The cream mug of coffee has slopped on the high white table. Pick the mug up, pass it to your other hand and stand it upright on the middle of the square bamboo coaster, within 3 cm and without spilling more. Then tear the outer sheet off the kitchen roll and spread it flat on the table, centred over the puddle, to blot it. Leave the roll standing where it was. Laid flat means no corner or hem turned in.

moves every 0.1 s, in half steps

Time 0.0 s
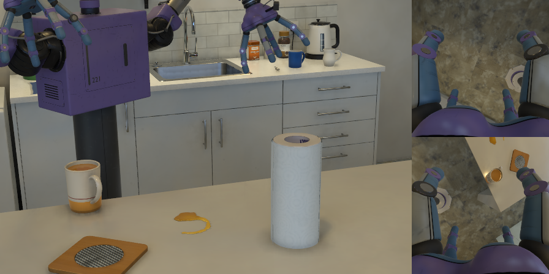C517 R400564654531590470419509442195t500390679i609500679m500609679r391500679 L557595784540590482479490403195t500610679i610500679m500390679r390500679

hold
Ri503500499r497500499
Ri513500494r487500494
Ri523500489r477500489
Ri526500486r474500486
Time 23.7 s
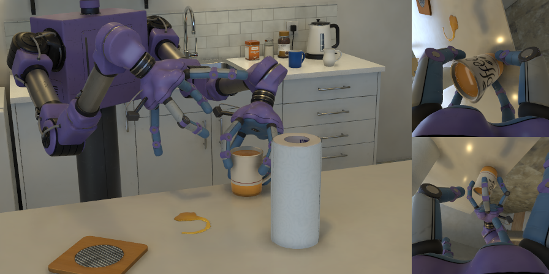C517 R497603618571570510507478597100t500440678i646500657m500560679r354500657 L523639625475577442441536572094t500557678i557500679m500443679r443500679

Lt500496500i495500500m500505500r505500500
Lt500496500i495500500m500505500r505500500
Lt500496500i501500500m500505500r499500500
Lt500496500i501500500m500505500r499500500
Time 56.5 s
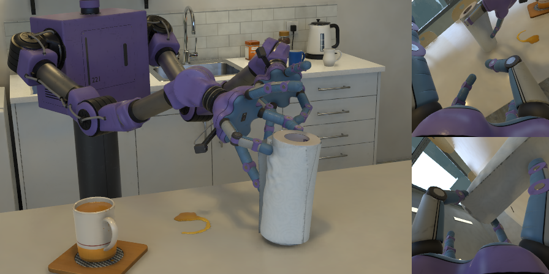C517 R537602564566531432572500570080t500451679i629500670m497551679r371500670 L547607634502541409405474486037t500529679i646500657m500472679r355500659

Rt500515495i513500491m503478493r487500491
Rt500526489i503500499m502463484r498500499
Rt500531486i492500506m502456479r508500506
Ri492500506
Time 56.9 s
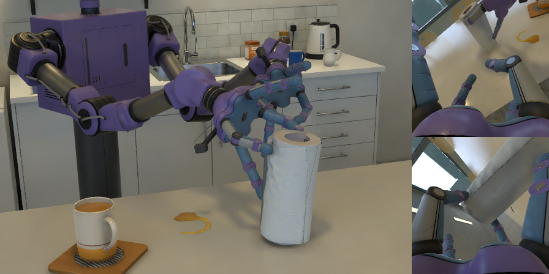C517 R537602564566531432572500570078t500452678i635500667m497550679r365500667 L547607634502541409405474486037t500529679i646500657m500472679r355500659

Rt500527489i493500505m503460483r508500505
Rt500523491i493500505m503466486r507500505
Rt500519493i494500504m503471489r506500504
Rt500515495i499500500m503477492r503500502
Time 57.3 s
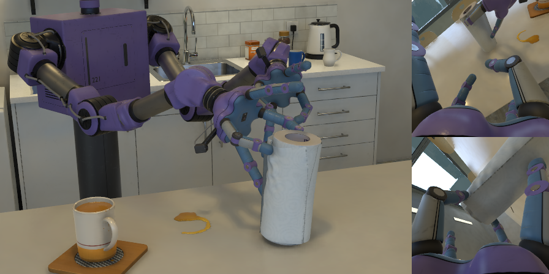C517 R537602564566531432572500570078t500452678i627500672m497550679r373500672 L547607634502541409405474486037t500529679i646500657m500472679r355500659

Rt500511497i504500497m503483495r498500498
Rt500510497i504500497m503484495r496500497
Rt500511497i502500499m503483495
Rt500512496i500500499m503481494
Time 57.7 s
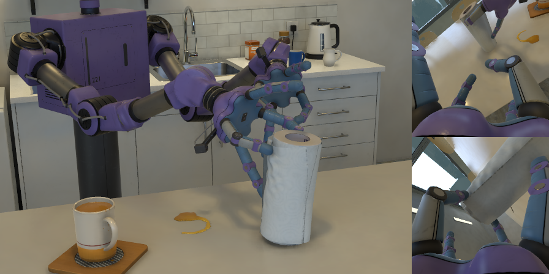C517 R537602564566531432572500570079t500452679i631500669m497550679r370500670 L547607634502541409405474486037t500529679i646500657m500472679r355500659

Rt500513496m503480494
Rt500514495m503479493
R500502500498500498500t500515495i501500500m503478493
R498502502t500516495i500500501m503477492
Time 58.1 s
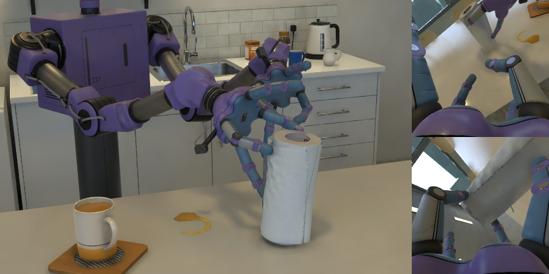C517 R537602564567530432572500570078t500452679i631500669m498550679r370500670 L547607634502541409405474486037t500529679i646500657m500472679r355500659

R496504503495502497500i498500501m502476492r501500500
R497506505493502495500t500517494i497500502m502475491r502500501
R495508507491500493500t500518494i497500501m502473491
R495508507491500493500t500519493i498500501m503472490r502500501
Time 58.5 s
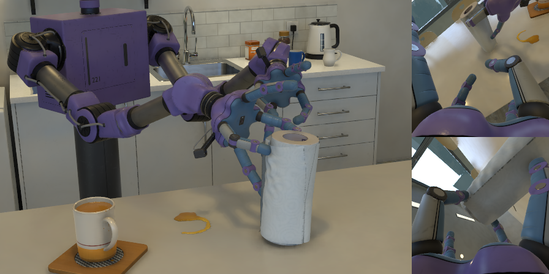C517 R536603565567524430572501569078t500452679i628500671m497550679r372500670 L547607634502541409405474486037t500529679i646500657m500472679r355500659

R493508507491500493500t500520493i498500501m503471490r502500501
R495510509490500491500i498500501m503470489r502500502
R495508507491500493500t500521492m503469488r502500501
R497508505493500495500t500522492i497500502m503468488r503500502
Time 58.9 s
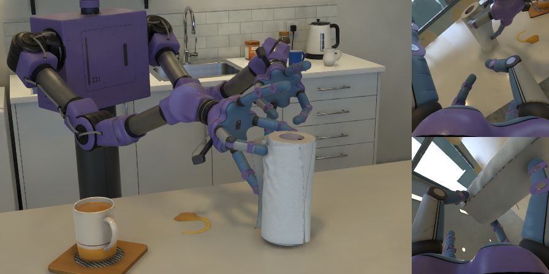C517 R534604567568517429572502569069t500456678i626500671m498544677r374500672 L547607634502541409405474486037t500529679i646500657m500472679r355500659

R498506502493500495500i497500502m503468487
R498504502t500517494m502478491r502500501
Rt500510497i498500501m500488496
R500498502t500510498m500491498
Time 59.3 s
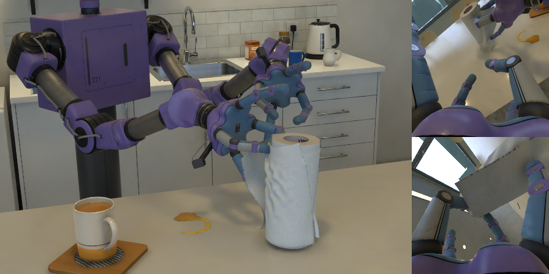C517 R534604567568514428572502569022t500476671i624500673m500518668r377500673 L548607634502541409405474486037t500529679i646500657m500472679r355500659

Rt500509498i498500501m500491498r501500501
Rt500510497i498500501m500488495r502500501
Rt500491508i506500497m499514511r494500497
Rt500487509i520500487m499521513r477500484
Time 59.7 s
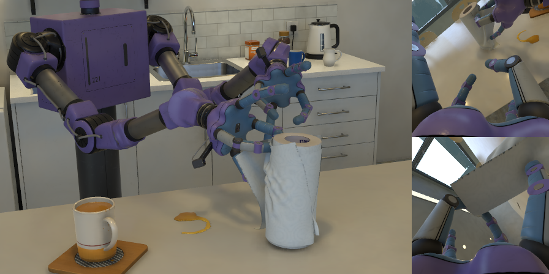C517 R534604567568514428572502569020t500478674i626500672m500518673r375500673 L547607634502541409405474486037t500529679i646500657m500472679r355500659

Rt500485508m499522513
Rt500492502i516500488m500508503r486500489
Rt500498499i508500493m500500499r494500495
Rt500502496m500497498
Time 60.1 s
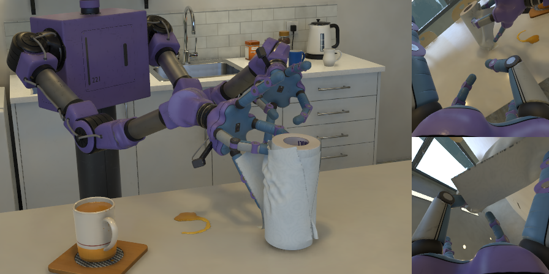C517 R534604567568514428572502569043t500468678i645500659m500531679r355500658 L547607634502541409405474486037t500529679i646500657m500472679r355500659

Rt500503496
Rt500503498
Rt500501501
hold
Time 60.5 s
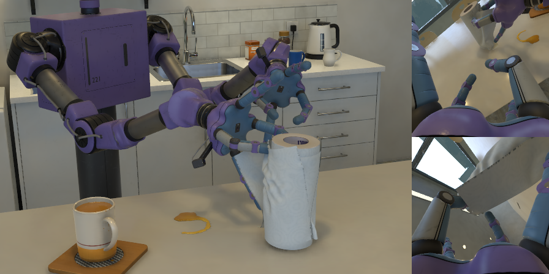C517 R534604567568514428572502569039t500471676i646500657m500530679r354500657 L547607634502541409405474486037t500529679i646500657m500472679r355500659

Rt500500502
Rt500500502
Rt500499502
hold
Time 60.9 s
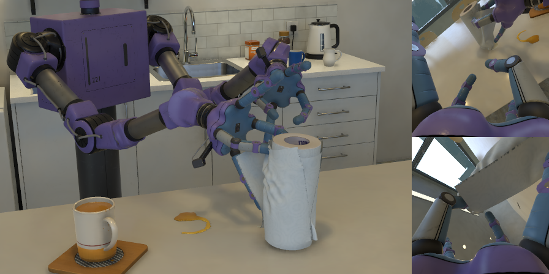C517 R534604567568514428572502569039t500471678i646500657m500530679r354500657 L547607634502541409405474486037t500529679i646500657m500472679r355500659

Rt500499501
hold
hold
hold
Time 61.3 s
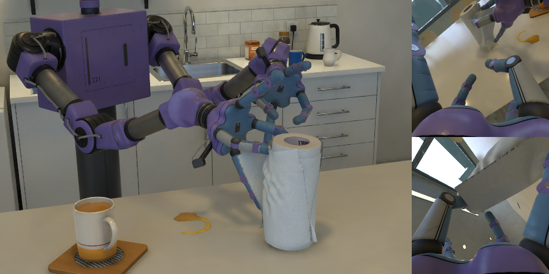C517 R534604567568514428572502569040t500470679i646500657m500530679r354500657 L547607634502541409405474486037t500529679i646500657m500472679r355500659

hold
R498500498500494502500t500503499m500497499
R494500499502488502500t500511495i496500504m500485493r503500502
R489498498502478502500t500504499i499500501m500494498r501500500
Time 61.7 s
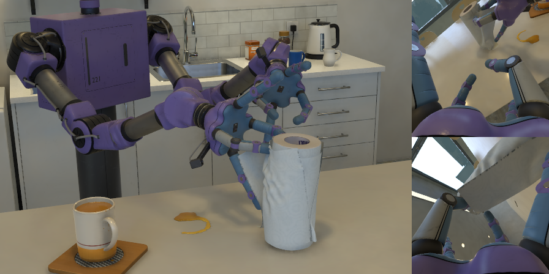C517 R533604567572515433568502573026t500477676i645500659m500523676r356500659 L547607634502541409405474486037t500529679i646500657m500472679r355500659

R488500498505470503500t500500501i501500500m500500501r499500499
R485498496505466505500t500501500i499500500m500497500r499500500
R486498498505464505500t500498502i501500499m500503503r499500499
R488496498505464505500t500505498i498500501m500493497r504500503
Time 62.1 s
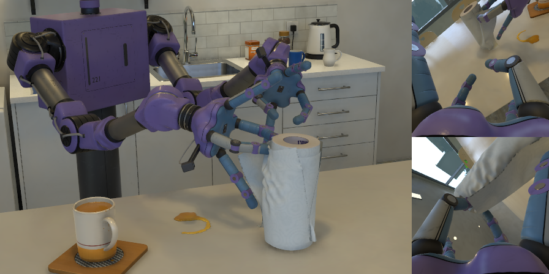C517 R531604567586520452549501587027t500476678i642500661m500522677r356500660 L548607634502541409405474486037t500529679i646500657m500472679r355500659

R486496498505464505500t500497502i503500497m500504502r499500499
R486496498503464506500i503500497
R485500496503466508500i503500497r492500493
R483504495503472508500r495500496
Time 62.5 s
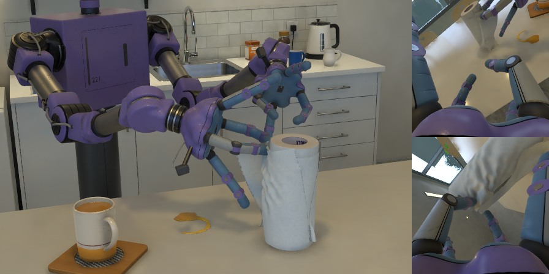C517 R528604568593525474526501596031t500474679i639500663m500525678r355500659 L547607634502541409405474486037t500529679i646500657m500472679r355500659

R483508493504478510500i506500495
R482514489504482512500
R484514490504484512500
R484516490502486512500
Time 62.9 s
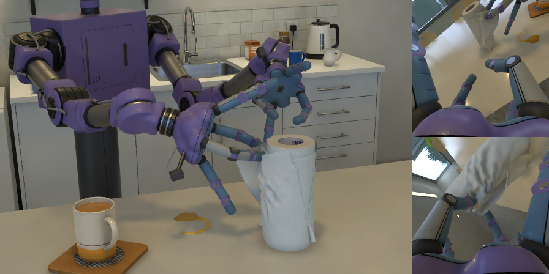C517 R525608566594532487513500599031t500474679i645500658m500525678r354500657 L547607634502541409405474486037t500529679i646500657m500472679r355500659

R484514490502486512500
R487510494502490510500
R492504499501494506500
R496506501
